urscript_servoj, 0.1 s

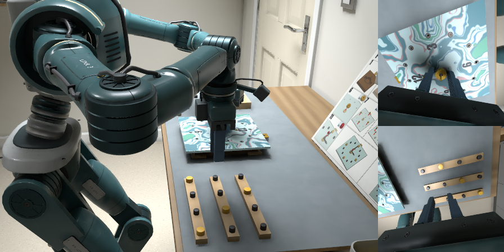R joints 81 69 -81 129 -92 92 -121, 348 -260 120, 1 0 -100, 1 -100 0, 31. L joints 73 16 -83 99 -106 96 142, 405 4 58, 0 1 -100, -87 49 0, 34. Torso joints 377. Base. Camera 218 -958 498, 9 91 -41, 99 -10 0
servoj([1.4113, 1.1984, -1.4061, 2.2543, -1.6102, 1.6143, -2.1038]) # right
rq_move(184) # right
servoj([1.2741, 0.2780, -1.4443, 1.7319, -1.8528, 1.6682, 2.4780]) # left
rq_move(176) # left
set_torso([0.377])
set_base([0.000, 0.000, 0.0000])

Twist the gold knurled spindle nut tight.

servoj([1.2631, 0.2756, -1.4315, 1.7294, -1.8605, 1.6797, 2.6306]) # left
set_base([0.000, 0.000, -0.0002])
